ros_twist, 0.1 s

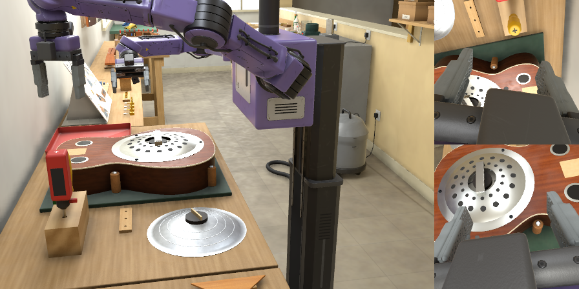R 466 -171 234, 0 87 -50, 100 0 0, 94. L 610 304 329, 0 -1 -100, 92 -39 0, 80. Base. Camera 439 1378 552, -15 -93 -32, -99 17 -2

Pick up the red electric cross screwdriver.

right_twist: {linear: {x: 0.000, y: 0.000, z: 0.000}, angular: {x: 0.00, y: 0.00, z: 0.00}}
right_gripper: {position: 0.094}
left_twist: {linear: {x: 0.042, y: 0.157, z: -0.124}, angular: {x: 0.02, y: -0.01, z: 0.69}}
left_gripper: {position: 0.080}
cmd_vel: {linear: {x: 0.000, y: 0.000}, angular: {z: 0.00}}
